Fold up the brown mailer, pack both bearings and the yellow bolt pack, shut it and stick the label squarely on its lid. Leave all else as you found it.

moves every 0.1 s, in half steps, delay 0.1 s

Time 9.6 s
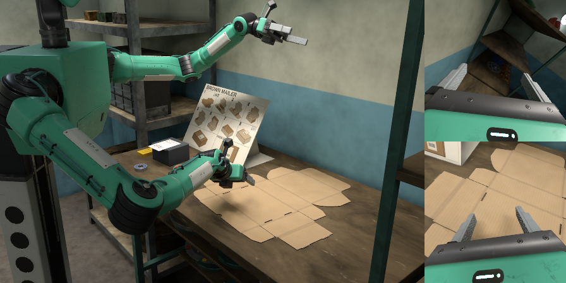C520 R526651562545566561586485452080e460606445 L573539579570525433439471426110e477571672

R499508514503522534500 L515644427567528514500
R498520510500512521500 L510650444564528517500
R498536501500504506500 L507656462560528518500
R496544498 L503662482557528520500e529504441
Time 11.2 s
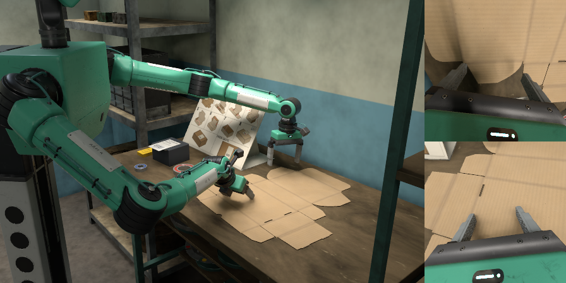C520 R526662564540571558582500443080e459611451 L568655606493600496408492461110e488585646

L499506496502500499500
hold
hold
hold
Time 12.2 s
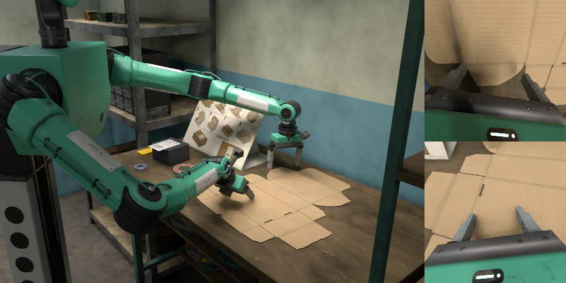C520 R526662564540571558582500443080e460611451 L568656606494600497408493461110e488586646

hold
R488512492497510500500 L500502500
R478512487497520500500 L500504500
R472512482497522503500 L499502498
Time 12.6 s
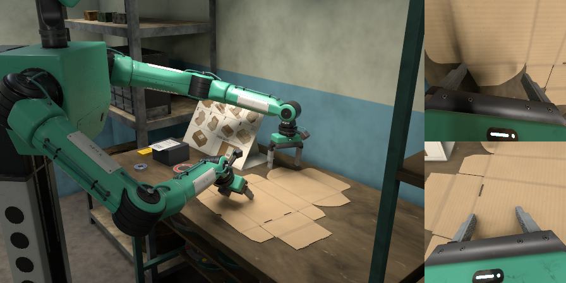C520 R524662563544571555578500437080e457614450 L568656606493600497408493461110e488586646

R470512483497520503500 L497500497
R478512487497514500500
hold
hold
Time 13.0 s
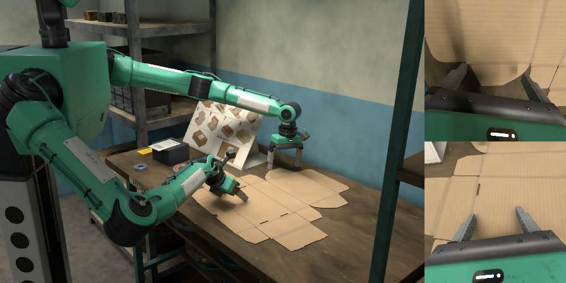C520 R521662562550571550571500429080e453619449 L568657606494600497408493461110e488586646

hold
L504506507504490502500
L509516513508482504500
L510518515511480507500
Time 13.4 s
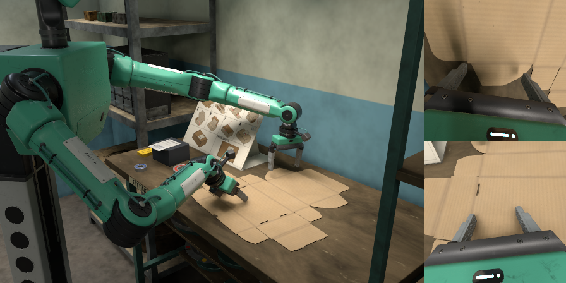C520 R521662562550571550571500429080e453619449 L569659608492600499411493455110e489587643

L506516510510482505500
R495508494 L502518506507488502500
R493506495 L500524503
L500514494
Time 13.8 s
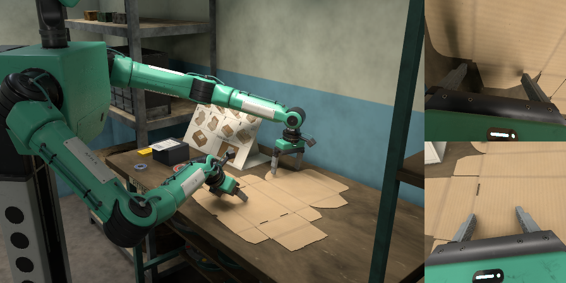C520 R521662561550571550571500429080e453619449 L571664610489599503416492446110e490588636

L504502489
L506502485500504500500
R496506495 L507502481500506500500
R498506494 L511500475498510501500
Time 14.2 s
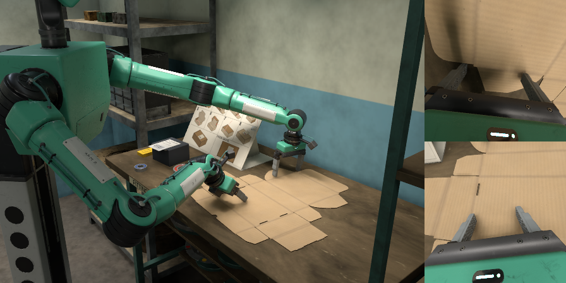C520 R521662561550571550571500429080e453618449 L572664608490599505415494447110e491588632

R496506493 L512500471498512501500
R497506490 L513500466497514500500
R497506490 L513500466497516500500
L513500468498514501500
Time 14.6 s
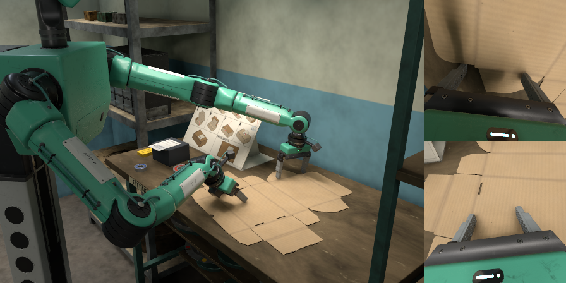C520 R520662560549571550571500429080e453618448 L576664602490599505411494454110e493587621

R496506493 L509498471498512501500
R496506493 L502498475497510500500e502492407
L496496485498508501500e498490439
R497508497 L490488498e499496517
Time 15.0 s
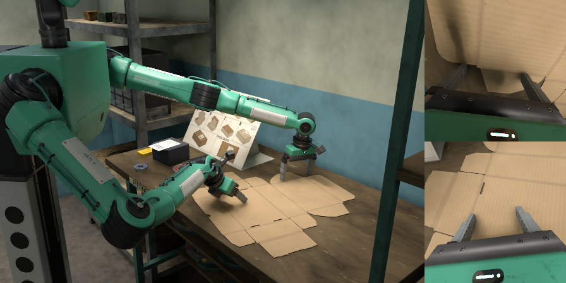C520 R520662559549571550571500429080e453618448 L578664598490599505409493459110e493585603

R497510497 L487478506e501502585
Re504494502 L474476522494502500500e495506624
L468474530490502498500e484508624
L465476533489500496500e481504608
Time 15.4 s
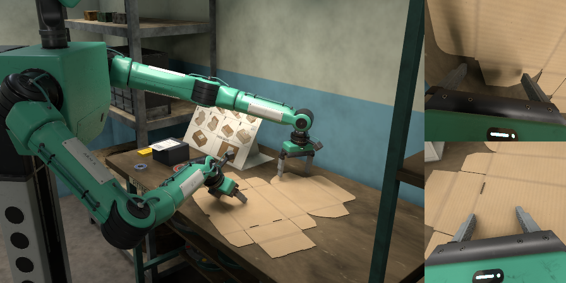C520 R520662559550571550571500429080e453618447 L575659601491600503408493461110e492586628

L468480527489500496500
L477484519492500496500
L488492508
L496496501
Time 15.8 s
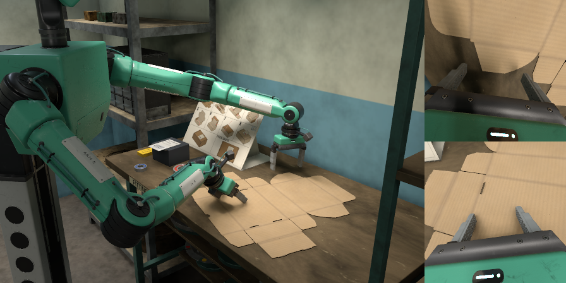C520 R520662559550571550571500429080e453617447 L570657605494600498408494461110e489586642

L497498500498500501500
hold
L497498500
hold
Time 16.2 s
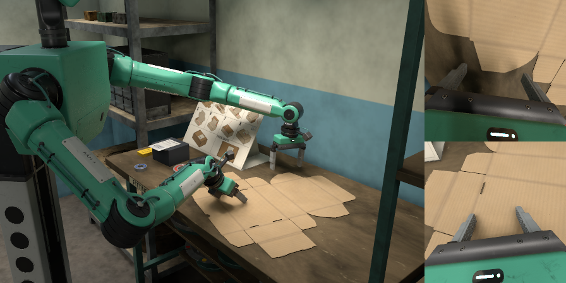C520 R520662559550571550571500429080e453617447 L570657605493600497408493461110e489586642

R499512498 L499500498
R497520500 L490522495
R497526500 L485542492
R497528500 L489538493
L492522496
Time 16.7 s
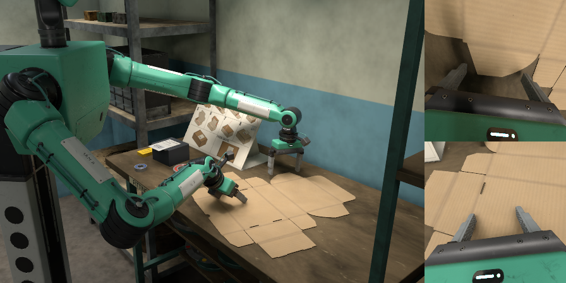C520 R520662559550570551571500429080e452618447 L568663604493600497408493461110e488590641

R497528497495500504500 L492510496
L490504498
L488502495
L488502495
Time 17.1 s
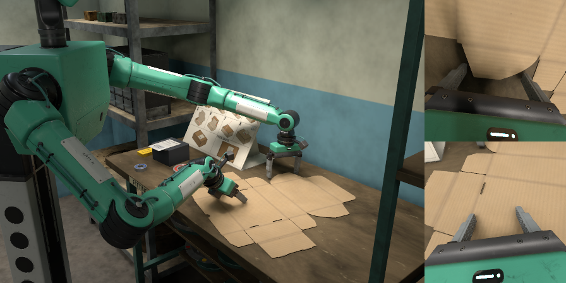C520 R520662559550570551571500429080e452618447 L567664604495600498408494461110e487590643

L489502496
L490500495
L490496495
L490488495
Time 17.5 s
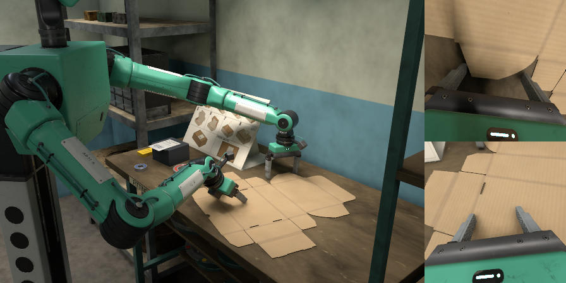C520 R520662559550570551571500429080e452618447 L566664603495600498408494461110e487591644

L488476495
R499528498 L486466493
L482454491
L477446488e501476517
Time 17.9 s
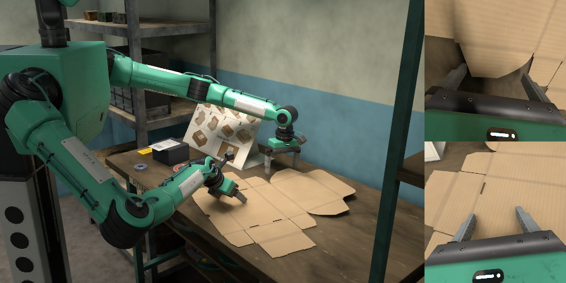C520 R520662559550570551571500430080e452618447 L565657603496600498408495460110e486588648

L467440483e499470524
L458438478e497478524
L451446476e494488521
L459462480e496490514
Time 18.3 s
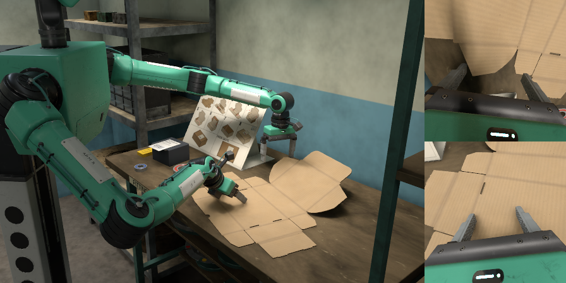C520 R520662559550570551571500430080e452618447 L559643601496600498408496460110e485582655

L499504496
L540548513
L552570519
L544570518
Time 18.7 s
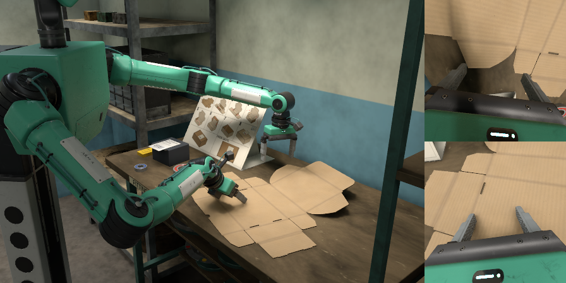C520 R520662559550570551571500430080e452618447 L564650602494600497408493461110e487585649

L525556511
L510542505
L504534502
L500532500
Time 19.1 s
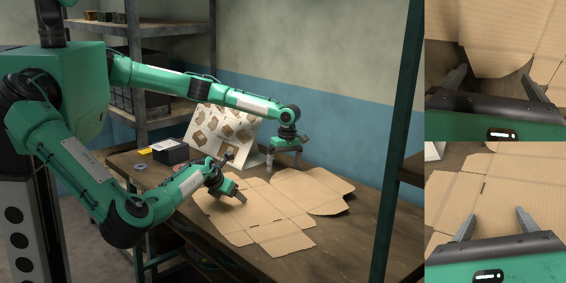C520 R520662559550570551571500430080e452618447 L567660604493600497408493461110e488589643

L488520495
L475502489
L468476487e492488531
L460458484
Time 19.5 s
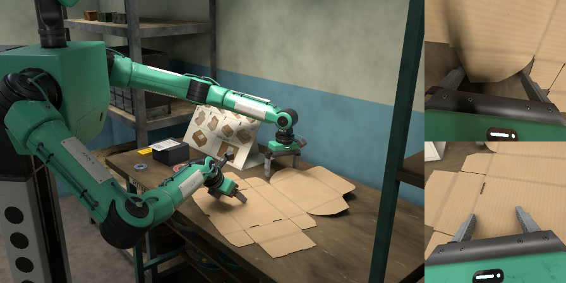C520 R520662559549571551572500430080e452618447 L565660603495600498408495461110e486589647

L445448476
L437448469500502506470
L439456468
R503528500 L450462472498504510460
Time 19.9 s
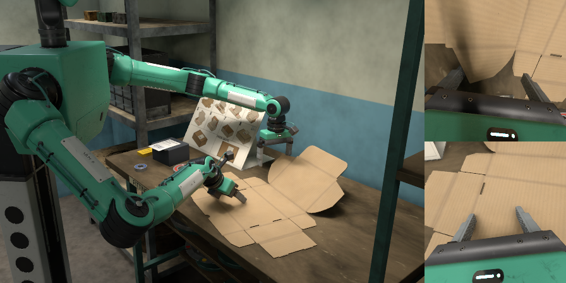C520 R520662559549571551572500430080e453617447 L556646600498600498409498459092e484584656

L452480475496504511460
L458496478498504510460
L480494488498504507462
L496488498500502506500
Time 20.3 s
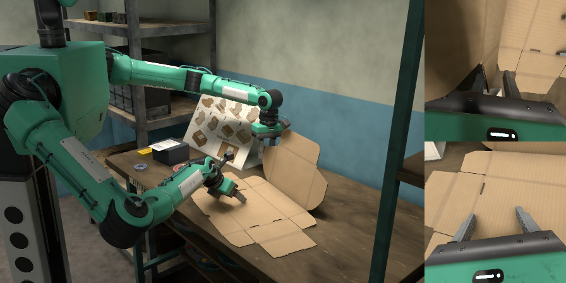C520 R520662559549571551572500430080e452618447 L549641596495600497408494461015e482583659

L501492502
hold
hold
L500498500500500500485
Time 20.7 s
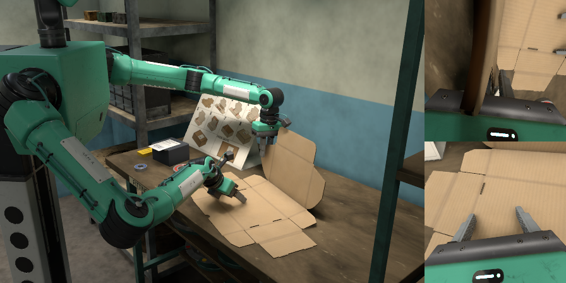C520 R520662559549571551572500430080e452618447 L549640596493600497408493461005e483583658

hold
hold
hold
L493486501500498500500
L484472500
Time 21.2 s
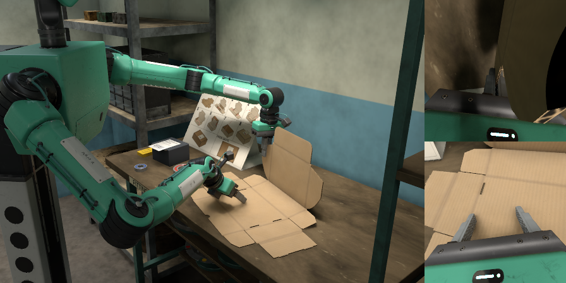C520 R520662559549571551572500430080e452618447 L549640596494600497409493460002e483582659

L476462497500498497500e496482517
L471458493500500497500e496480517
L464458489500502497500e496484514
L460464487500500497500e494486515
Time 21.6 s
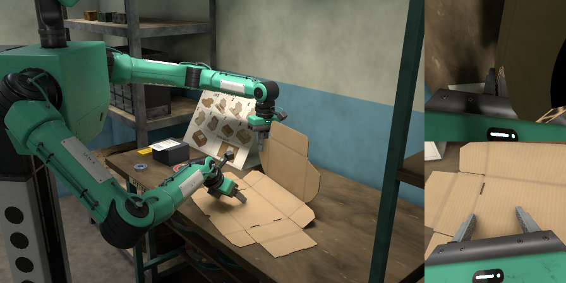C520 R520662559549570551572500431080e453617447 L544632594497600499409497459002e482578663

L456470485
L453474482500502500500
L449482480499502498500
L446490480500502497500
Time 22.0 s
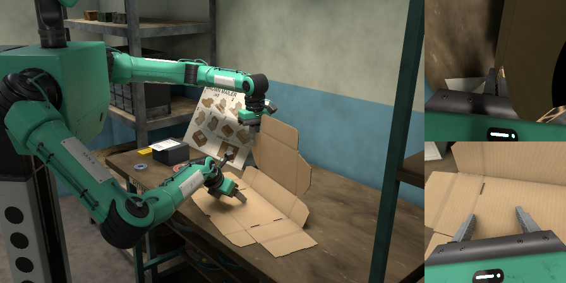C520 R520662559549570552572500431080e453618447 L536626591502600501409502459002e480577665

L444498477500502497500
L441506477500502497500
L437516475504502489500
L434524475507502481500
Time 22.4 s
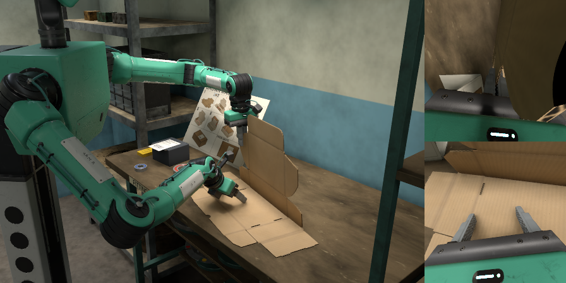C520 R520662559549570552572500431080e453617447 L525626586509600504410510458002e479578666

L435534476509502479500
L441538479509502479500
L453536485507502484500
L465532490505504490500
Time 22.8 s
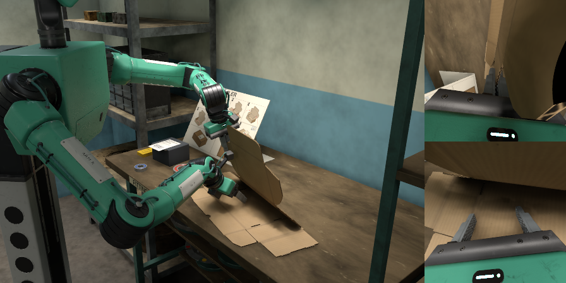C520 R520662559549570552572500431080e453618447 L513632580529595514414532460002e480582663

L478524495500504500500
L490514503495504510500
L512496514490504522500
L535476523486504533500
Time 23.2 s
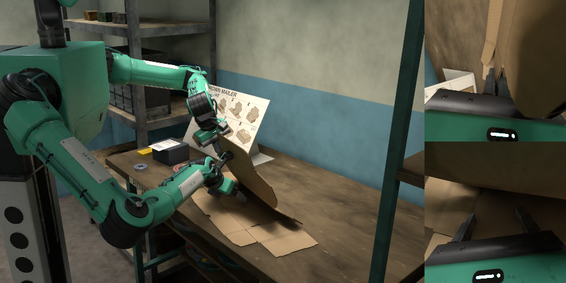C520 R520662559549570552572500431080e453618447 L512633580531594514415534460003e480582663

L560464533482502541500
L579462541481500542500
L595476548481500542500e506480498
L600490549482500541533
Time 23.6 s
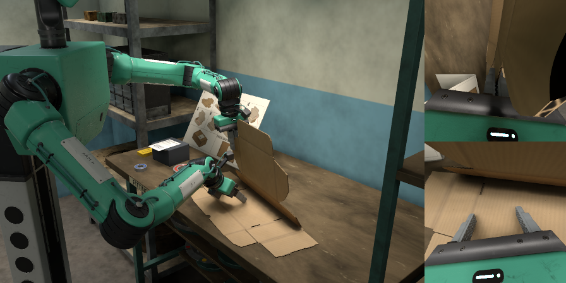C520 R520662559549570552572500431080e453617447 L525626586504600502409504459002e480577666

L585502541484498537500
R502524496 L561500529487498532500
R502502496 L541474518491500518500
R502478496497506505460 L525448511
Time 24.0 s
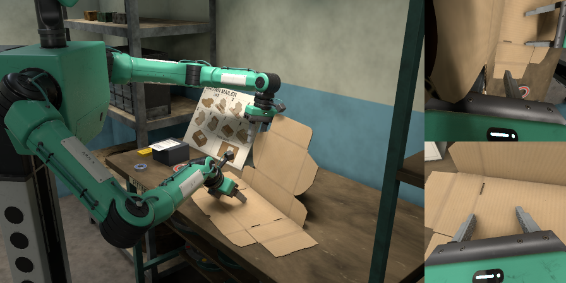C520 R520662559549571551572500431080e453617447 L541625594477597490412475460035e484577659

R509464495501508520460 L515432508
R513462494507508536460 L505434503502500499500
R527478480508506543460 L474454488
R540492464509506545461 L440478470502500499500e493496514
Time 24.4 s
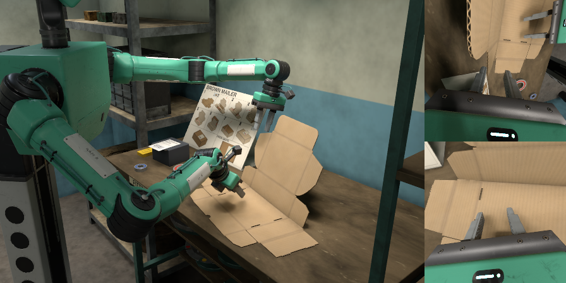C520 R523656558537578551567515428029e458610448 L544612595477597489412474461035e485572659

R545498457509508545500 L425502451502500496500e490504516
R542502457509508545500 L424518438504500492540
R540504458510508546500 L432534429505500490540
R536504465509508545500 L442546426504500492540
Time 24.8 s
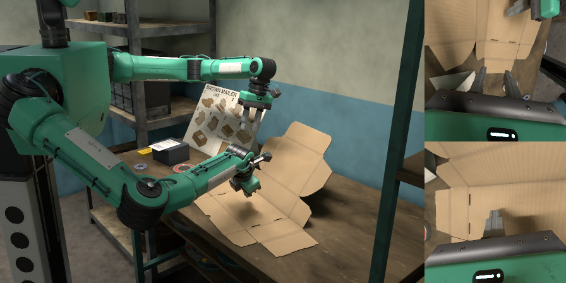C520 R533656549512583555553542426000e463607451 L529613584481598492411480460050e484574661

R526504472509508545500 L449552425504500492540
R519504482509506542500 L449552425504500492531
R509520489505504525500 L449552425505500490500
R499536496 L449554425504500489500
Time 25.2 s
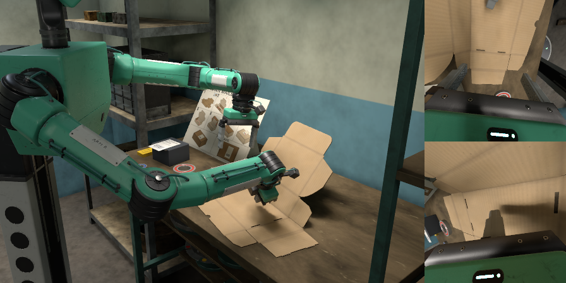C520 R539659544488578561533561428000e466606460 L517626565489599496409488459110e486580652

R496536498500500500500 L451552426502500490500e514526449
R497524500 L451554426504500492500
R497518500 L453556429505500490500
L457562434504500489500
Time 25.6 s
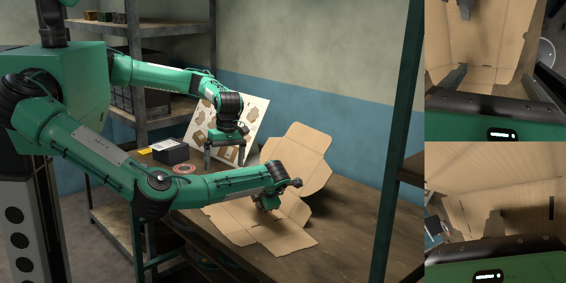C520 R538663544488578562533562429000e466608462 L508637551495600498409495459110e489587640

L469568451502500490500
L481570469502500490500
L491560487505500490500
L496544495504502492500
